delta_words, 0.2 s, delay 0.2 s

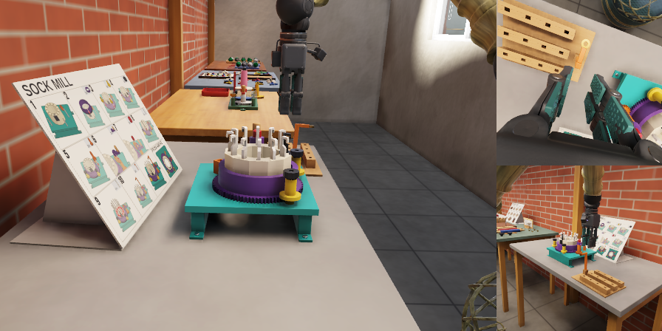R 107 170 1044, 0 100 -1, 2 -1 -100, 30. Base. Camera 346, 1 30 95, 100 -3 0

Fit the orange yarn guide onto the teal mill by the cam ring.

R right 1 down 15 away 9 cw 2 open 1 B500500500
